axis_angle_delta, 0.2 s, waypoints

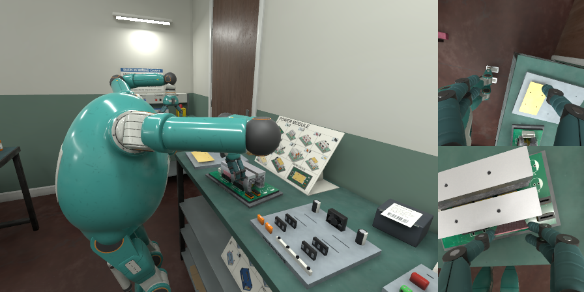R 400 -149 89, 25 4 -97, -3 -100 -5, 51, tips 0 -35 146, 12 35 147, -12 32 147. L 267 403 220, -1 0 -100, 99 15 -1, 105, tips 0 62 145, 12 -61 147, -12 -61 147. Base. Camera -19 -864 482, 41 86 -31, 91 -42 2

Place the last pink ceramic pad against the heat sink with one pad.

right position: 0.3 0.0 -0.6; rotation: -0.15 -0.91 -0.37 0.5; gripper: 4.9; thumb: 0.0 0.2 -0.1; index: 0.0 -0.2 0.0; middle: 0.0 0.0 0.0
left position: 0.0 0.0 0.0; gripper: 10.6; thumb: 0.0 0.0 0.0; index: 0.0 0.0 0.0; middle: 0.0 0.0 0.0
